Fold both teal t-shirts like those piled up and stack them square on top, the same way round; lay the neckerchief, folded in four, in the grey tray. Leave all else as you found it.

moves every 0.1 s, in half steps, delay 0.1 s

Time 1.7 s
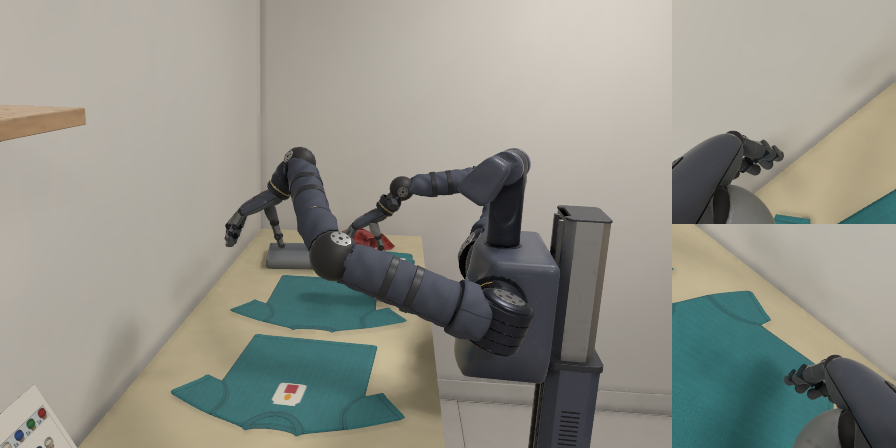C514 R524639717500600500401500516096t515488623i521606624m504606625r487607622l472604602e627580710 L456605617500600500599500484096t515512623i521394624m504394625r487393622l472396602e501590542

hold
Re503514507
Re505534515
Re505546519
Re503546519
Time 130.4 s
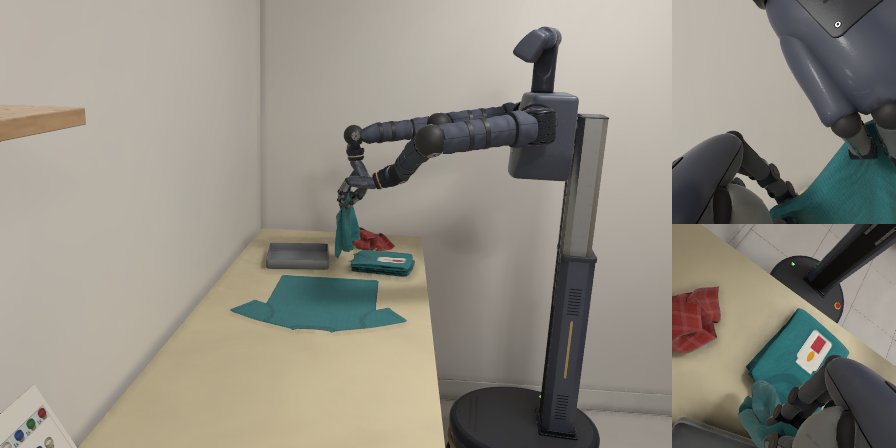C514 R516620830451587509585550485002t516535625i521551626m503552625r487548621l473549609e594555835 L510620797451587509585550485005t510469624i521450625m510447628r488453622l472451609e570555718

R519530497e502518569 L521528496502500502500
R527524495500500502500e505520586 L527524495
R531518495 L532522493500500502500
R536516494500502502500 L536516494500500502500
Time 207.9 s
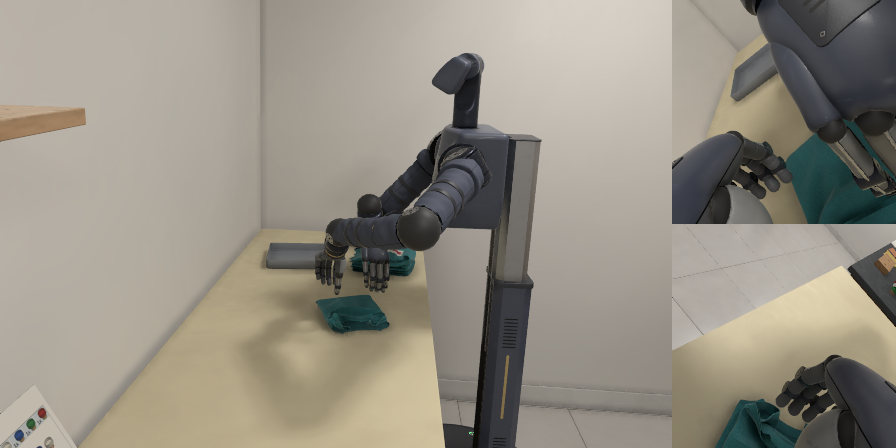C514 R534652685498600506519507402045t515517624i521577626m504577625r487577621l472579609e537628779 L503652679499600507519507402045t515483624i521423625m504423625r487423622l472421609e545587586

R487504565488498498500 L487502563486498498500
R486504567488498498500 L487504565488498498500
R486504567489498496500 L487502565488498498500
R486504567490498496500 L489502565490498498500
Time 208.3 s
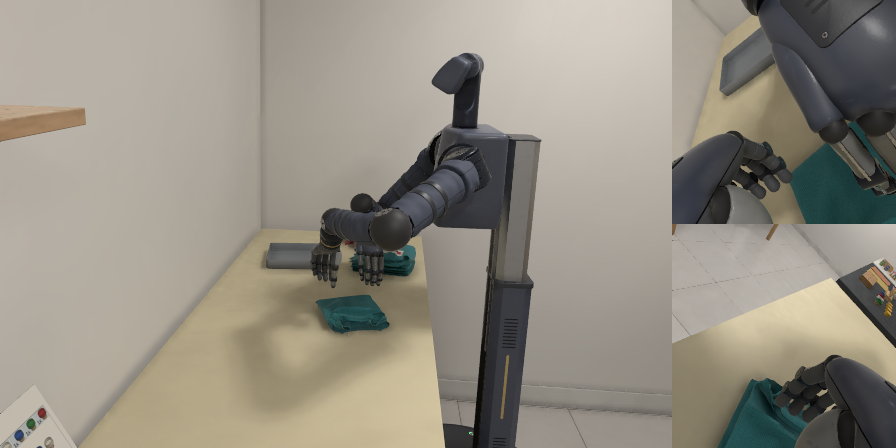C514 R531653698500600496520496402045t515517624i521577626m504577625r487577621l472579609e543628796 L500653692501600496520496402045t515483624i521423625m504423625r487423622l472421609e531591597

R486506567492498499500 L489504565492498499500
R487506565492498499500 L487506561492498499500
R488504559 L488504559494498499500
R489504553496500497500 L491504553496498499500e466502555
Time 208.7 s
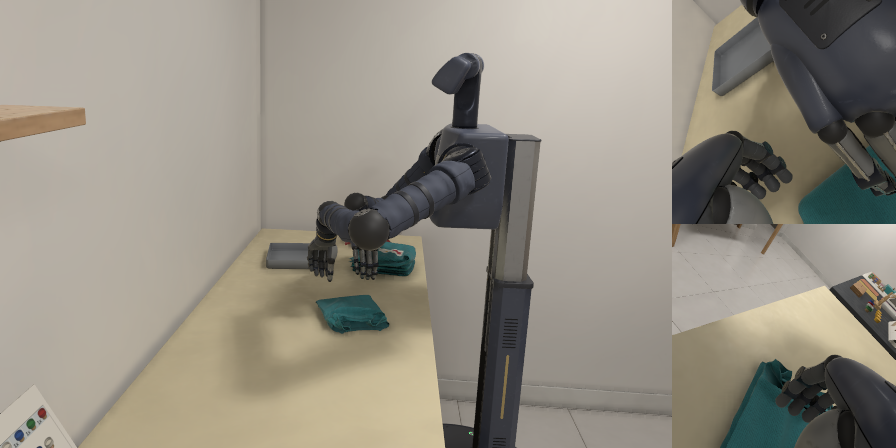C514 R528654712502599489522489403045t515517624i521577626m504577625r487577621l472579609e551625810 L497654705502599489522489403045t515483624i521423625m504423625r487423622l472421609e520594611

R492504545496500499500 L492504545496500499500
R495504528 L494502525498500500500
hold
L500500498
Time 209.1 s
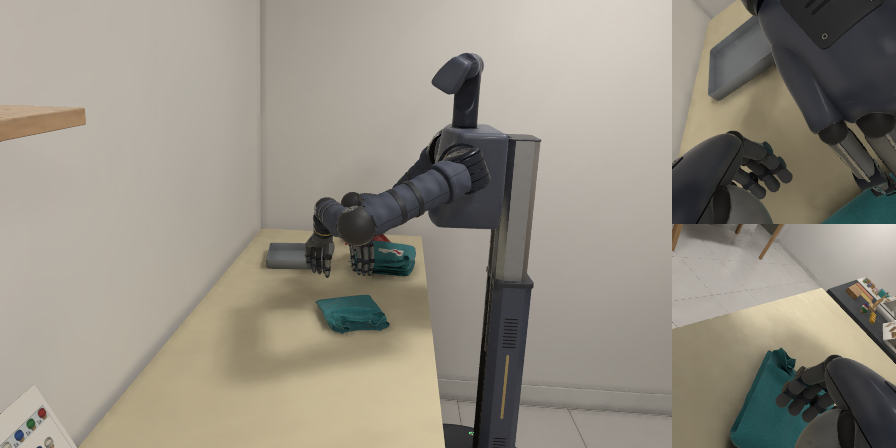C514 R526655722503599486522486403045t515517624i521577626m504577625r487577621l472579609e556622818 L496655715503599486522486404045t515483624i521423625m504423625r487423622l472421609e515595621

hold
hold
hold
R501506494498498500500 L508500489498500500500t500495500i500504500m500504500r500505500l500505500
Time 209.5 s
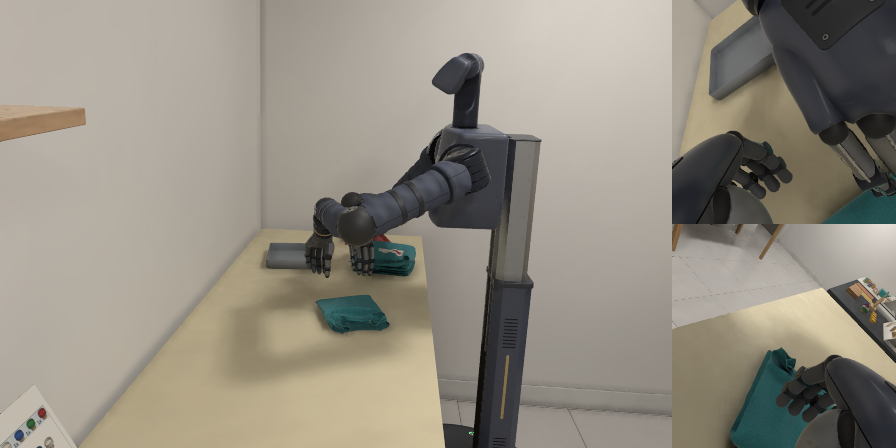C514 R526655722503599487522487403045t515517624i521577626m504577625r487577621l472579609e556622818 L495655715503599486522486404045t515483624i521423625m504423625r487423622l472421609e515595620

R504510487 L516500476
R505514483 L524502470496500499500t500495500i500505500m500504500r500505500l500505500
R505518481 L528502466496498499500t500496500i500504500m500504500r500506500l500505500
R505520481 L531504465496498499500t500496500i500504500m500504500r500505500l500505500
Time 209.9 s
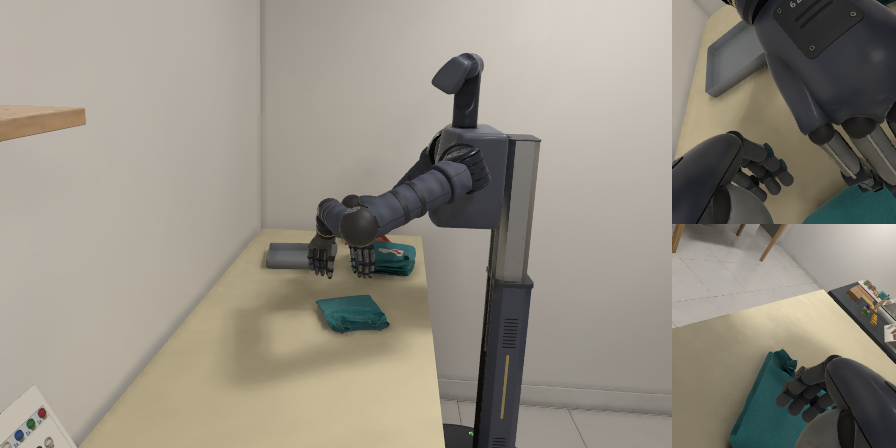C514 R527657719503599486523486404045t515517624i521577626m504577625r487577621l472579609e556624816 L499655711504599485522484404036t515479624i521427625m504427625r487428622l472426609e516594617

R505522481 L534506465494500499500t500496500i500504500m500504500r500506500l500505500
R507524483500498500500 L537506464494500499500t500496500i500504500m500504500r500506500l500505500
R505526485 L541508463494500497500t500496500i500504500m500504500r500506500l500505500
R502526488 L543510465494498497500t500496500i500504500m500504500r500506500l500505500
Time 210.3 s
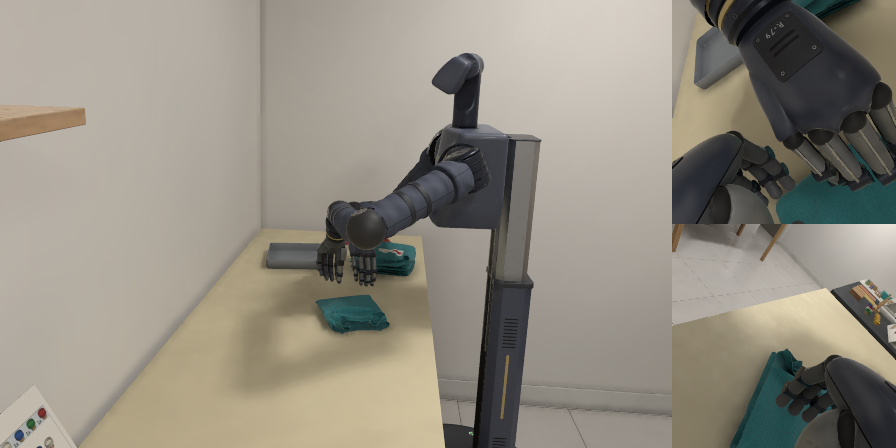C514 R528662715503599486523486404045t515517624i521577626m504577625r487577621l472579609e556626813 L506656703504598481523481405027t515474624i521433625m504432625r487435622l472432609e520594610

R501528492 L544512469494498499500t500496500i500504500m500504500r500506500l500505500
R503530496 L544512471494500499500t500496500i500504500m500504500r500506500l500506500
R502530498 L543512473492500497500t500496500i500504500m500504500r500506500l500506500
R498530500500500500500 L547514476492500497500t500496500i500505500m500504500r500506500l500506500
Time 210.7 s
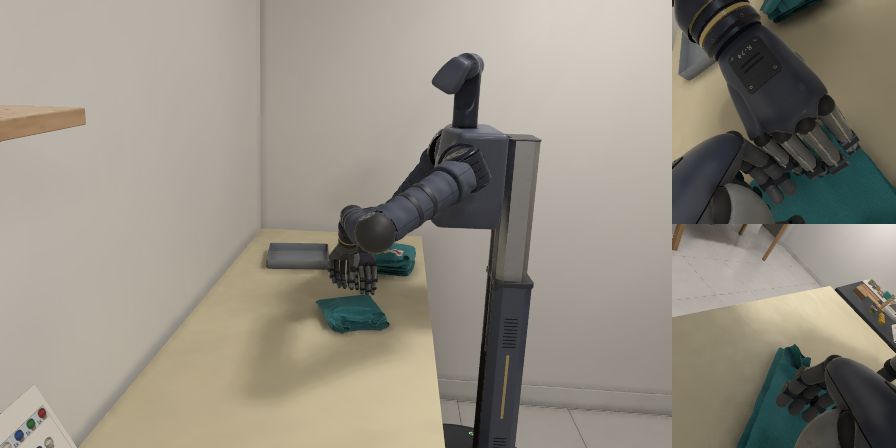C514 R529668713503599486524486404045t515517624i521577626m504577625r487577621l473579609e557629811 L515658695505597477524477406017t515469624i521437625m504437625r487443622l472439609e525595605

R494528499e498502498 L550514480494502497500t499495500i501505500m500504500l501506500
R500526498 L542516483494502499500t499495500i500504500m500504500
R500524500 L537516484494500499500t500495500i500505500m500504500
R500522500 L531514487496500499500t500495500i500505500m500505500l500501500
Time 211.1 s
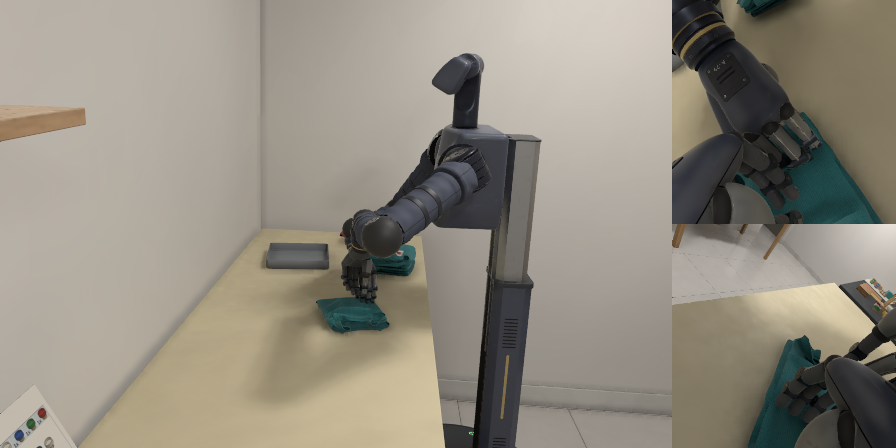C514 R528674713503599486524486404045t515517624i521577626m504577625r487577621l473579609e558629810 L525661690507596473523472407006t515464624i521443625m504442625r487449622l473446609e529596602

R500518500 L526512490496500499500t500495500i500505500m500505500e505502497
R500512500 L515508495t500496500m500505500
Lt501492497i499505498m500502499
Lt502482493i499511496m500504498
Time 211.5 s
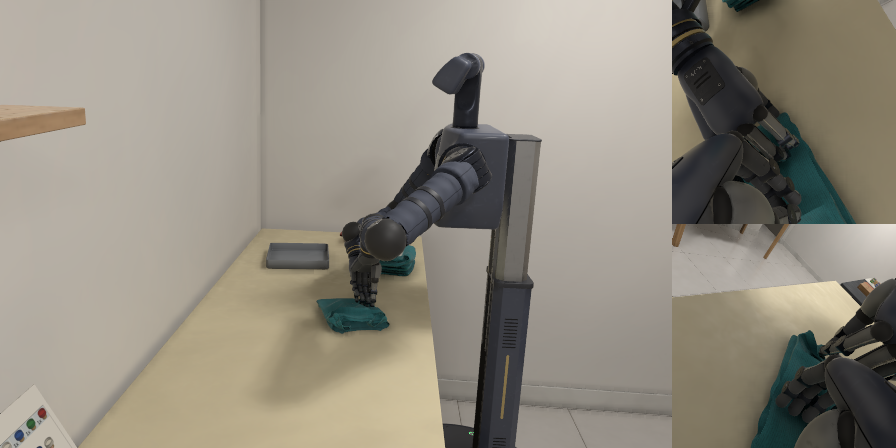C514 R528677713503599486524486404045t515517624i521577626m504577625r487577621l473579609e558630810 L530664688507595470523469408000t515459625i521448626m504448625r487449622l473447609e530597601

Lt502480491i499512495m500504497
R502510500t499499500m500499500 Lt501490497i499507498m500502500
Ri500499499 Lt501498500i499504499m500500501
L500504502i500503499
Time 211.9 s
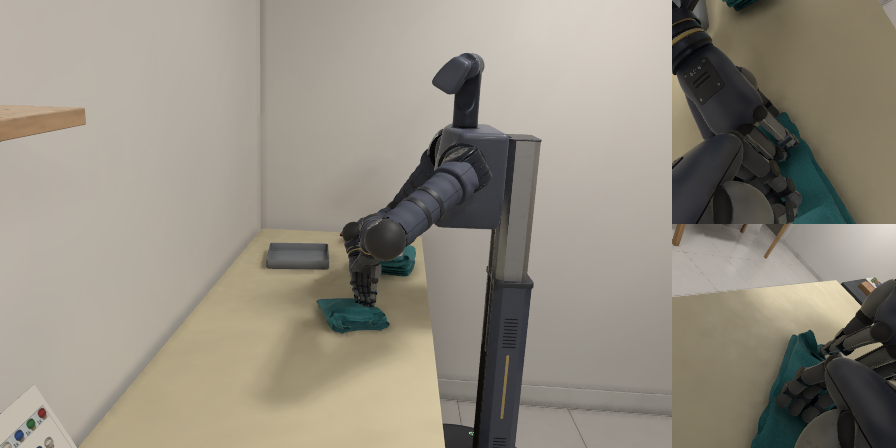C514 R528677713503599486524486404045t515517624i521577626m504577625r487577621l473579609e558630810 L530664688507595470523469408000t514455623i521448626m504449624r487449622l473447609e530597601

Rm500500501 L500512502t501498499
L500518502t501498499i500502499
L499524504i500499500
Ri500500501 L501526504i500499500
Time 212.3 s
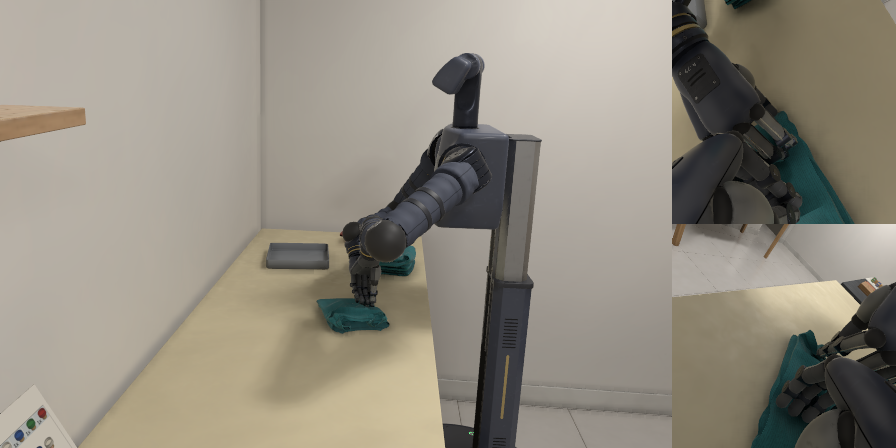C514 R529677713503599486524486404044t515517624i521576625m504576625r487577621l473579609e558630810 L530666688507595470523469408000t514459625i521451625m504449625r487449622l473447609e530599601

L499528504t501496499
Rr501501500 L497526504
Rt499499501r501503500 L497522506t502483494i499507497m500502499r500504500l500504500
Rt499498501r501505500 L498516500t504472488i499513494m501504497
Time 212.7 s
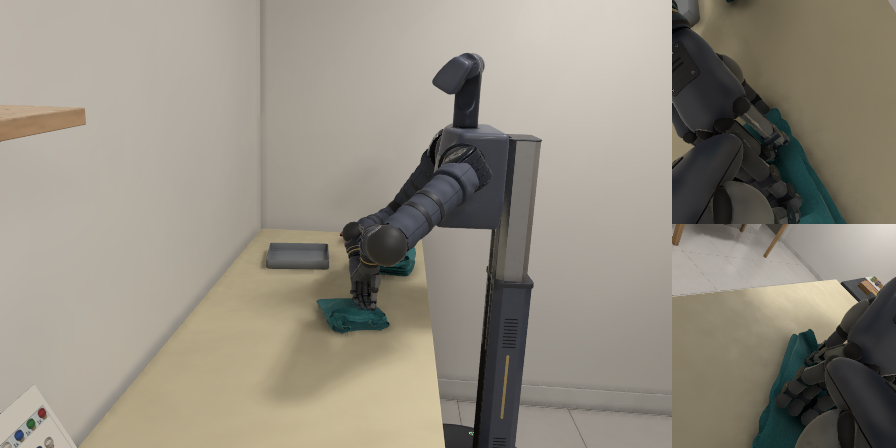C514 R528677713503599486523486404044t515518624i521577626m504577626r487573622l473579609e558630810 L530672689507595470523469408000t514460625i521451625m504452625r487449622l473447609e531602602

R503508496500498500500r500507500 L500510490t505468485i498515493m501505497
R503510496t499497501m500499500r500508500 L503506480t505468486
Rt500497501r500507500 L504504476t505472487i495510495m500507496
L504502476i497514493
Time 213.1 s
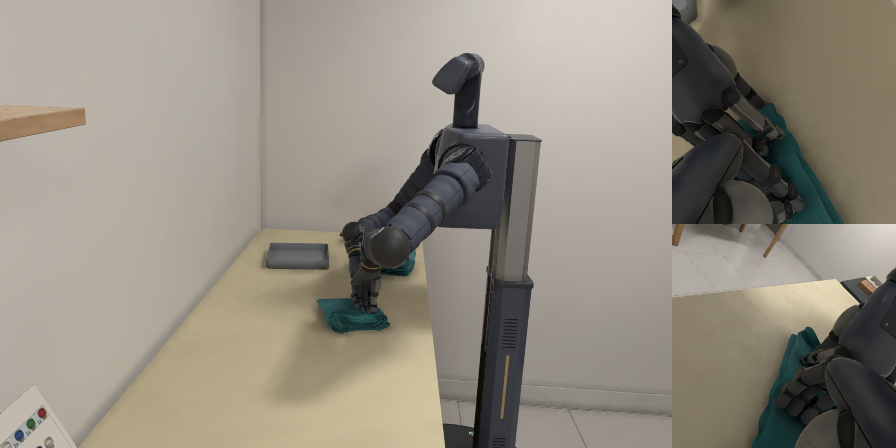C514 R528677713503599486523486404044t515517624i521576626m504577626r488577622l473579609e558630810 L531674687507595471523470408000t513452623i522453625m505449626r487453622l472451609e533602601

Rm501500499r499500500 L506500477t505475487
Ri501501499r499498500 L506502475
Rr500497500 L504502474t505479490i498513494m501509496
Rr500497500 L504502476t506477488i498514493m501510495
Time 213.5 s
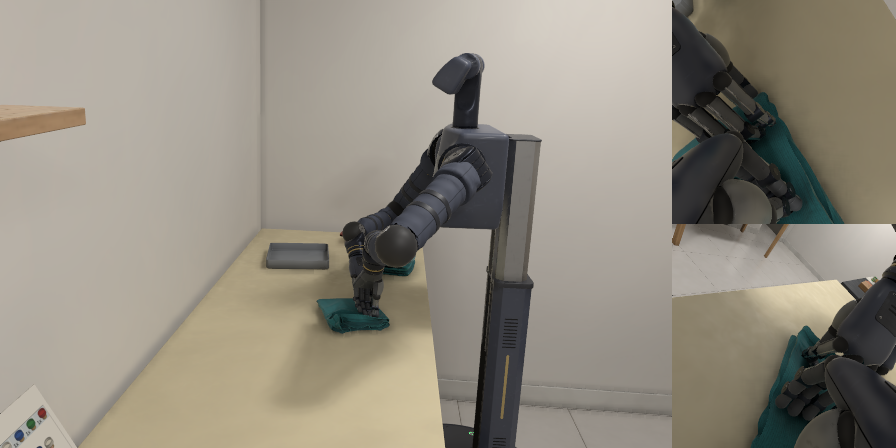C514 R529677713503599487524486404044t515517625i521576625m505576625r487580622l473579609e558630810 L532674682507595470523469408000t512450623i521453625m503448626r487453622l472451609e536600597

Rt499498500m500500501 L504502476t506476488i498515493
Ri499500501m499500501r500498500 L504502476m502510495
L506502477
L506502477
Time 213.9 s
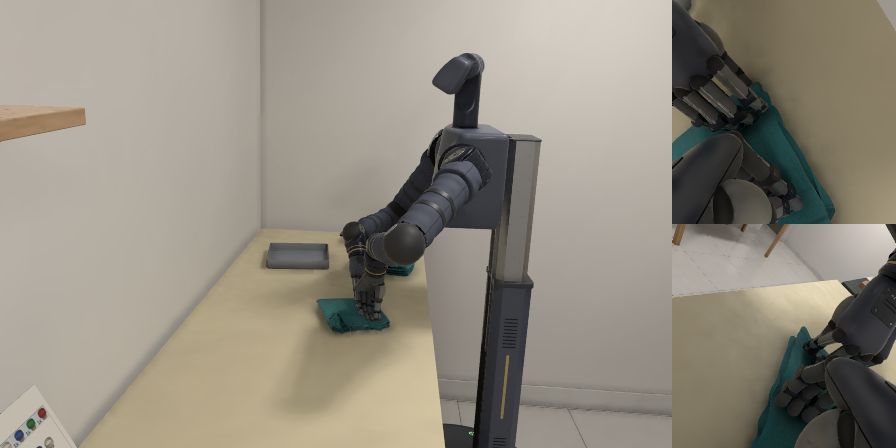C514 R529677713503599487524487404045t515517625i522577625m504576625r487577622l473579609e558630810 L533675676507595470523469408000t512449622i522453624m502448626r487453622l472451609e540597592

Ri500501500m500501500 L504502476
Rt499499500 L504502476
L506502477
L503492480
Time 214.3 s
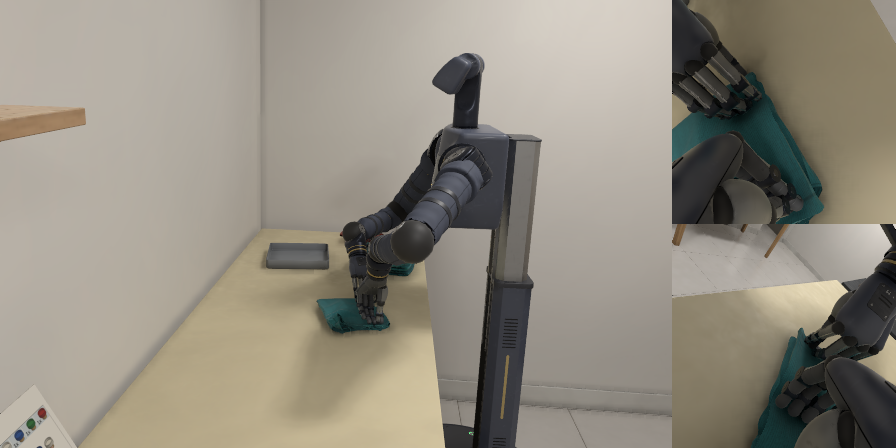C514 R529677713503599487524486404045t515516625i521576625m504576625r487577622l473579609e558630810 L535675671507595470523469408000t513449622i522453624m503448626r487453622l472451609e544595589

L498476486
L495466491
Rm500501501 L493462495
L488466500
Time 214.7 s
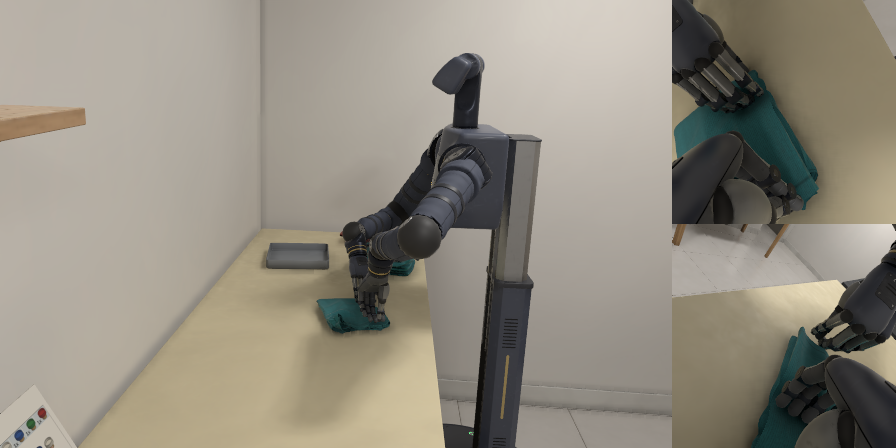C514 R529677713503599487524486404045t515517624i521577625m504576625r488577622l473579609e558630810 L535671668507595470523469408000t513449622i522453624m503448626r487453622l472451609e547591586

L481474505e486484502
L471482515t502507502i499496501m501501500r500496500l500496500
Rt500499500r500501500 L457484525t502508502i500496502
L446486531t501507501m500501500
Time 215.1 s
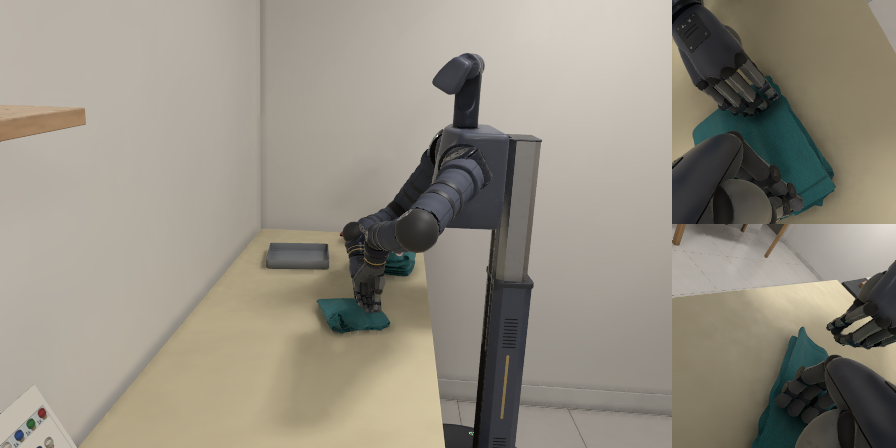C514 R529677713503599487524486404045t515516624i521577625m504576625r488577622l473579609e558630810 L531665669507595470523469408000t513450623i522452625m503448626r487452622l472450609e544588586

R500510502 L441490534t501504500
L445494535t501504500i501498500
L451500534
Rt499499500m500502500 L458506531t501502500
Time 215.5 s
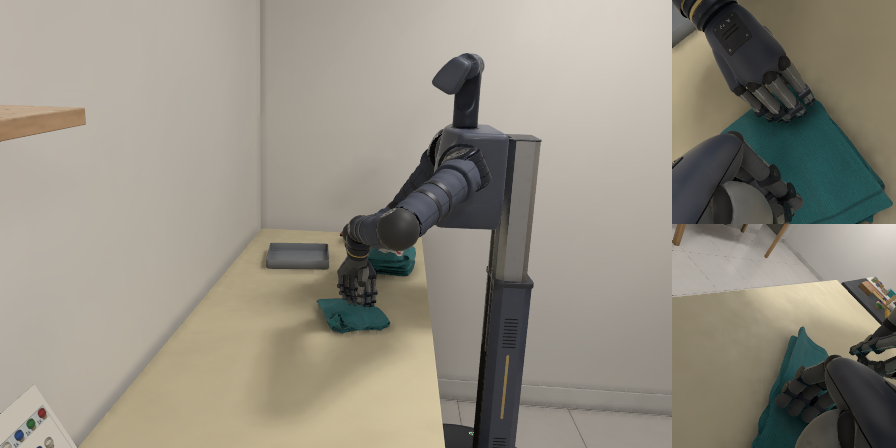C514 R529677713503599487524486404045t515517624i521577625m504577626r487577622l473579609e558630810 L519662677508595470523469408000t512454622i522452625m503448626r487449622l472447609e535589593

L465512528t501501500
L469518525i502496502
Rm500501500r500499500 L476518522
L483514515t500501500
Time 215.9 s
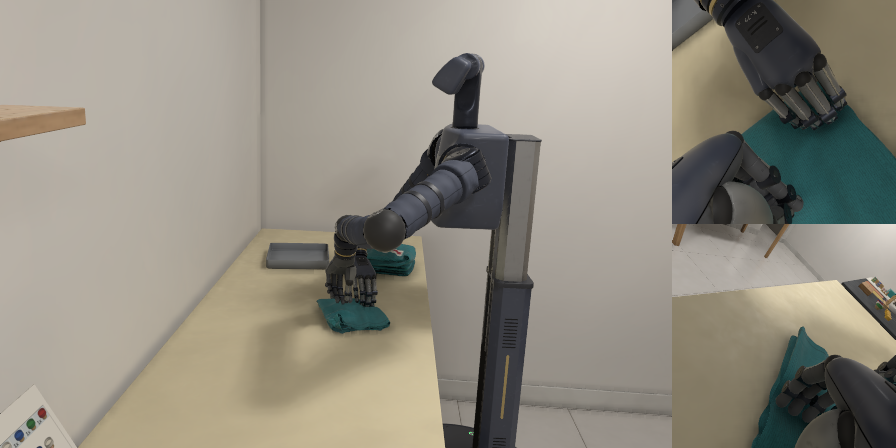C514 R529677713503599487524486404045t515517624i521577625m504577625r487578622l473579609e558630810 L512665683508595470523469408000t512454622i522453624m503448626r487449622l472447609e529592600

hold
hold
hold
Rt500500501 L498510498
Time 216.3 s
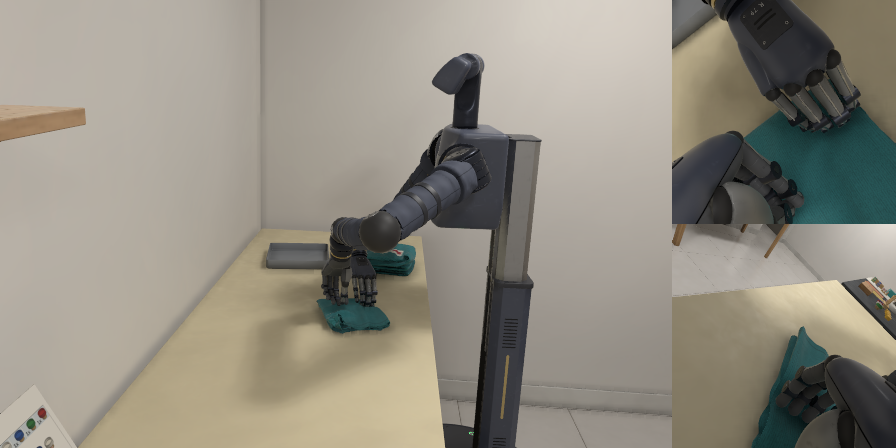C514 R529677713503599487524486404045t515517624i521577625m504577625r487577622l473579609e558630810 L509666685507595470523469408000t512454622i524451625m503448626r487449622l472447609e527593602

L498518498
L498524500
Rm500500501 L498526500
L496526497t500494499i499504499m500502499r500504500l500504500
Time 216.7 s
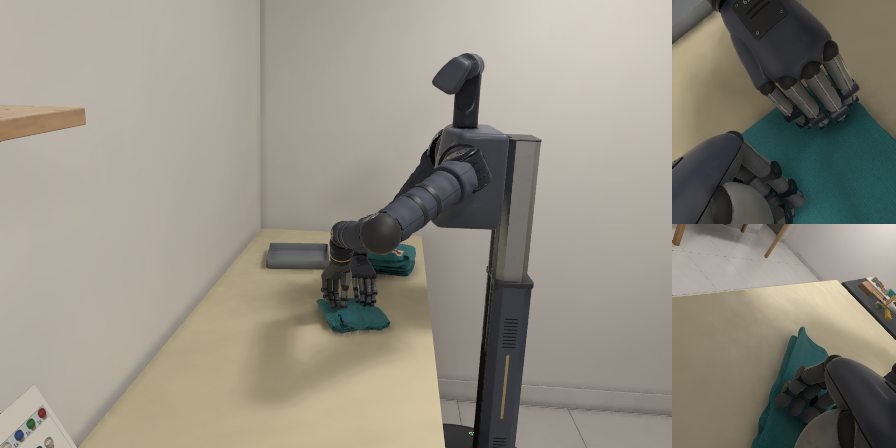C514 R528677713503599487524486404045t515517625i521577625m504577625r487577622l473579609e558630810 L509670685507595470523469408000t513454622i524450626m503449626r487449622l472447609e527595602

Rt499499500i501500500 L497522495t502483494i498510496m501506497
L500512490t504474488i497516493m501509495e503496494
L501504482t504475488
L502502476t505477489i498514493m502509495
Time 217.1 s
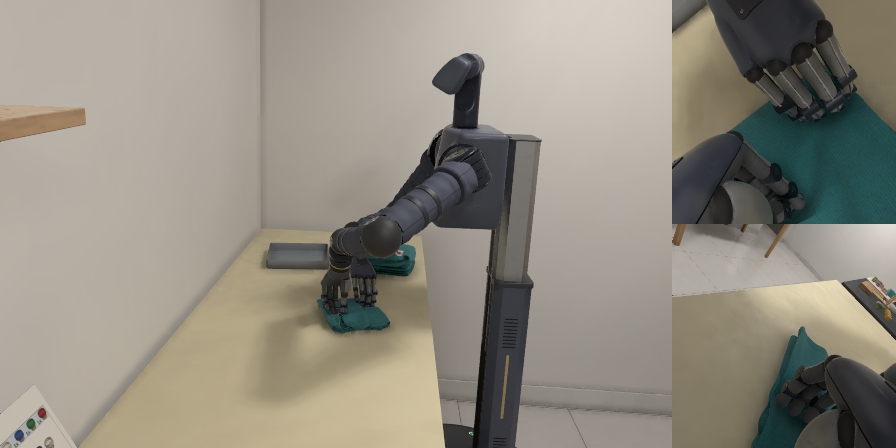C514 R528677713503599487524486404045t515517624i522577625m504577626r488577622l473579609e558630810 L509674684507595470523469408000t512450621i522453625m502448626r487452622l472451610e528596602

Ri499500500 L504504474
L503502474
L502502476
L502502476t508477489i501515493m503512494
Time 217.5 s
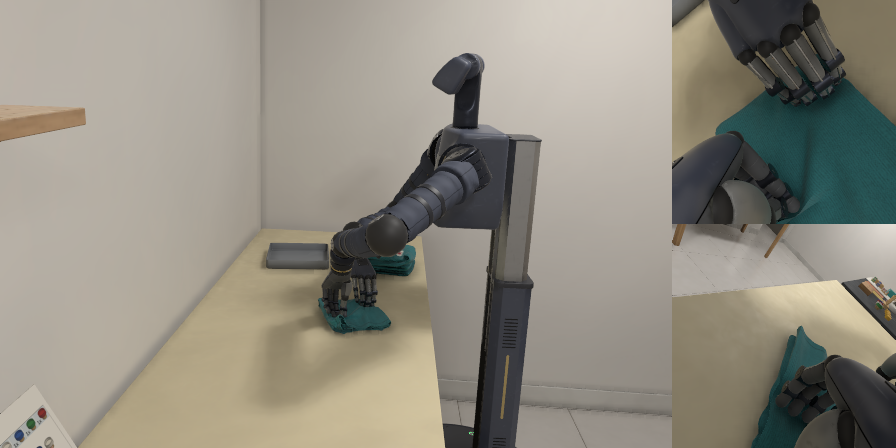C514 R529677713503599487524486404045t515517624i521577625m504577626r488577622l473579609e558630810 L510674679507595470523469408000t510449622i519453624m502446627r487453622l472451609e531594598

Rr500501500 L504502476t507484493i501511495m503510495
L503504474t507483492i500512495
L502504476t506480491i499514494m501511495
Rr500499500 L502502476t505478488i496514493m501512494
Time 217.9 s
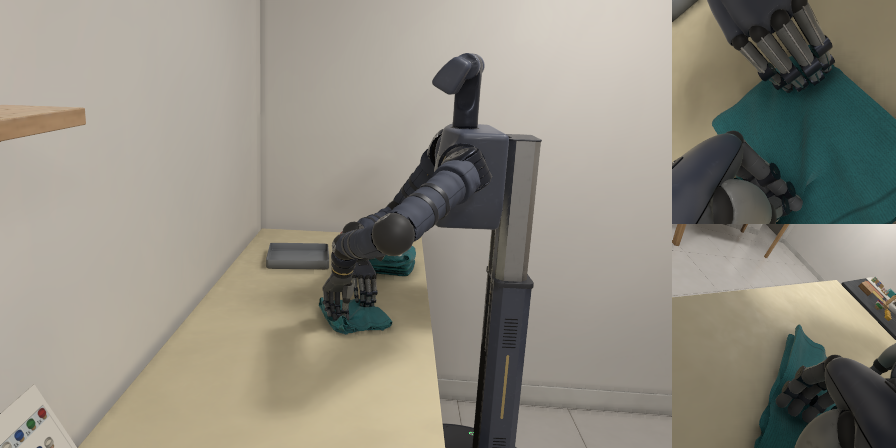C514 R529677713503599487524486404045t515517624i521577625m504577626r487578622l473579609e558630810 L511675673507595470523469408000t513448622i523453624m504446627r487453622l472451609e534593595

L502502476i495511494
L503502474i497513493
L502502476i498513494
Rm500500499 L502502476t506478489i498513494
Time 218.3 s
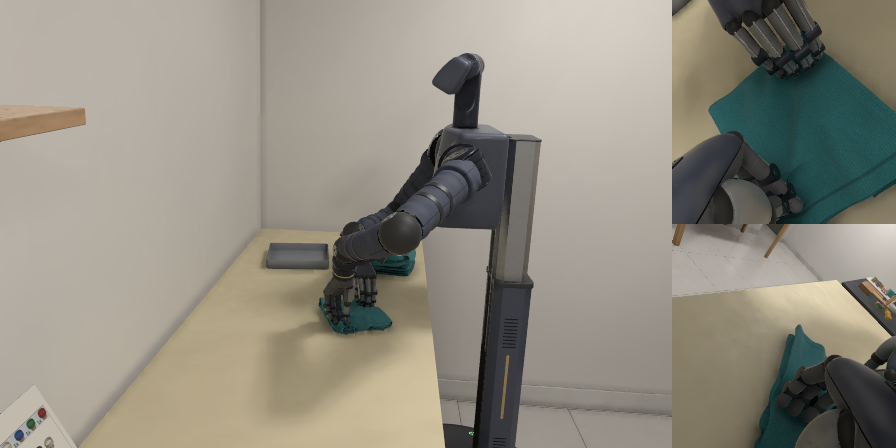C514 R529677713503599487524486404045t515517624i521577625m504577626r488577622l473579609e558630810 L511675668507595470523469408000t512448622i521455624m504446627r487453622l472451609e538591591

L504504476
Ri501499501 L502504476
L502500478t505485493i498510495m500510495
L501492484t504489495i499508497m500509496
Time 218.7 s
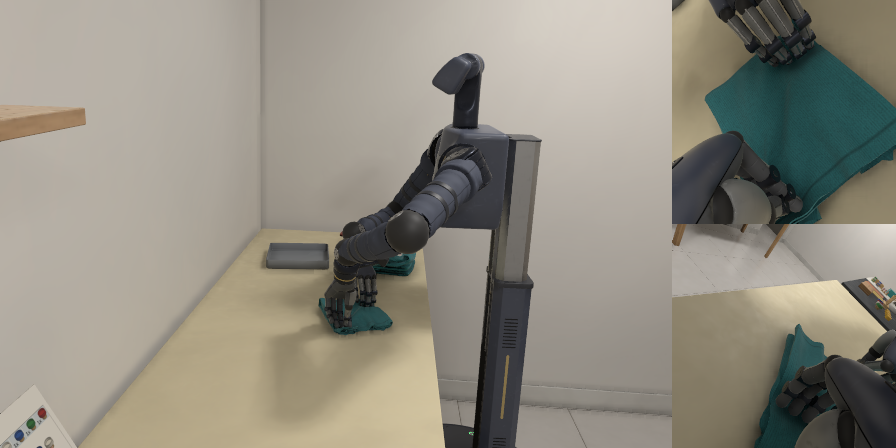C514 R529677713503599487524486404045t515517624i521577626m504577625r488577622l473579609e558630810 L512675663507595470523469408000t512448622i521454624m504446627r487453622l472451609e541589589

Rm500500501 L499482492502500500500t506486494i500510496m501510495
L497474495504500501500t508483492i501511495m502512494
Ri500500499r500501500 L497470495504500501500t506480490i497512494
Ri499501499 L499472496t506477488i497513493m501512493
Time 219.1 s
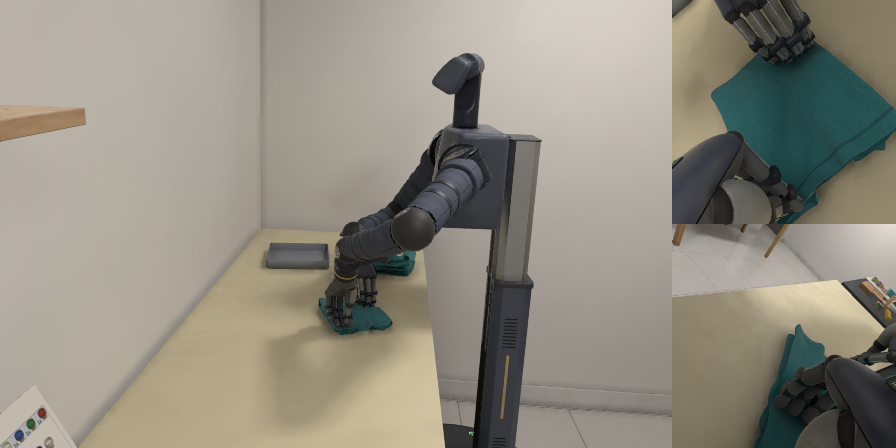C514 R529677713503599487524486404045t515517624i522576626m504577625r488577622l473579609e558630810 L512672661507596471523470407000t512448622i522454624m504446627r487453622l472451609e544587586

L499478496502500500500i499513493m501513493
L500488498i497511495
Rr500499500 L500496500t503499499i499499501m501506498r500496500l500496500
Lt502505501i500496501m501504498
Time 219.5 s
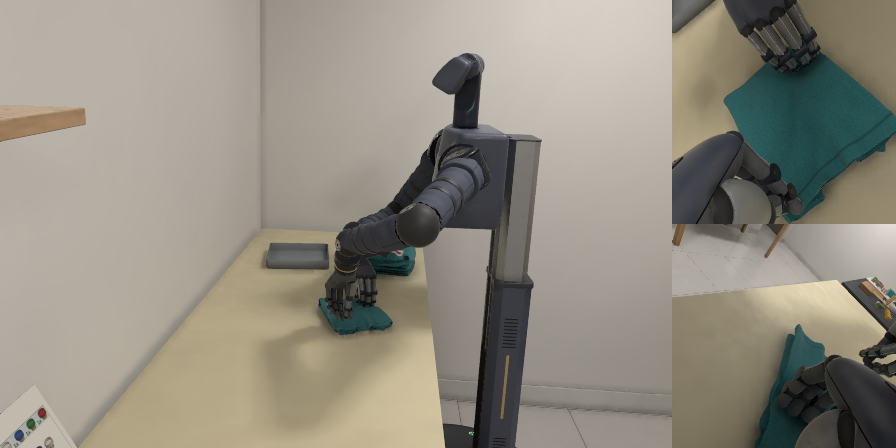C514 R529677713503599487524486404045t515517624i521577625m504577625r488578622l473579609e558630810 L512667660506596473523472407000t512447622i522456623m503446627r487453622l472451609e546584584

Lt502509503i500495501m501503499
Li501496501
Lt502506502m500502499
L498502500t501507502i501495501
Ri501500500 Li502495501
L498500500t501506502
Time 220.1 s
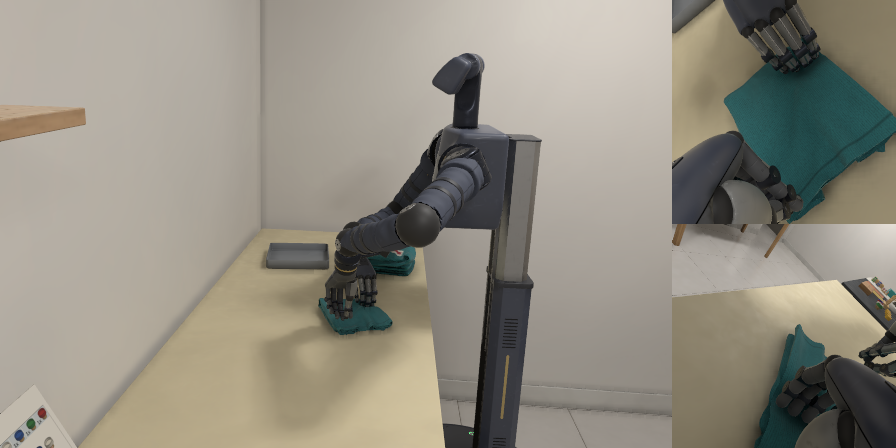C514 R529677713503599487524486404045t515517624i521577625m504577625r488577622l473579609e558630810 L512667660506596473523472407000t511451622i522454624m503446627r487449622l472447609e546585584

L498500500
Lt500506501m500501499
Rm501500500
Li502495501
Lt500505502i503494502m500501500
